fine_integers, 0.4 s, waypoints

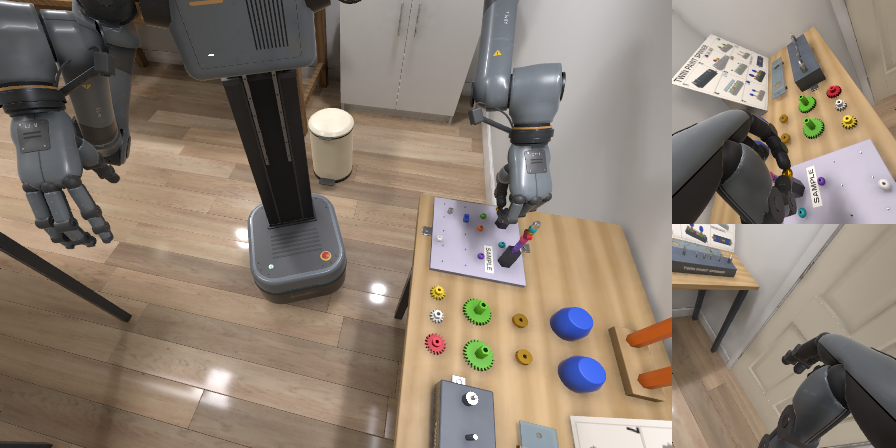R 459 -244 278, 0 0 -100, 100 0 0, 96, tips 17 -13 122, 29 106 123, 6 107 125, -18 107 121. L 524 426 146, -1 1 -100, -99 14 1, 0, tips 16 -33 108, 25 -55 109, 6 -45 63, -14 -42 57. Base. Camera 826 41 639, -57 11 -81, 21 98 -2
45851,-24365,27786,-22207,-22212,8,9600,1684,-1268,12194,2906,10595,12350,560,10698,12462,-1797,10678,12109,52364,42625,14628,-20548,23756,245,24,1630,-3312,10781,2463,-5486,10932,560,-4486,6304,-1351,-4237,5656,0,0,0

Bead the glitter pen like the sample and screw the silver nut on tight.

45897,-24376,27791,-22208,-22211,8,9600,1682,-1267,12195,2905,10593,12350,560,10697,12462,-1797,10676,12109,48837,49371,17038,-20650,23933,949,59,1815,-3983,10497,2471,-4907,10603,560,-4437,6370,-1341,-4241,5647,2,0,-2
